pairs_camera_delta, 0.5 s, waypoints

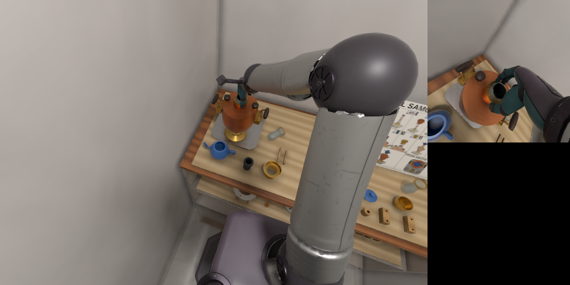R 113 -173 798, -1 52 85, 6 -85 52, 52, tips 14 14 124, 25 81 125, 6 81 125, -10 40 61, -21 40 54. Base. Camera 857, 0 -51 -86

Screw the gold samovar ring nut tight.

position x=+1 y=-2 z=+0 rotation rx=+0.0 ry=+31.8 rz=+51.3 grip=-15 thumb thumb_x=+2 thumb_y=+22 thumb_z=-4 index index_x=-1 index_y=-11 index_z=-1 middle middle_x=+0 middle_y=-12 middle_z=-3 ring ring_x=+0 ring_y=+0 ring_z=-3 little little_x=+0 little_y=+1 little_z=-3 | base forward=+0 left=+0 turn_left=+0.0
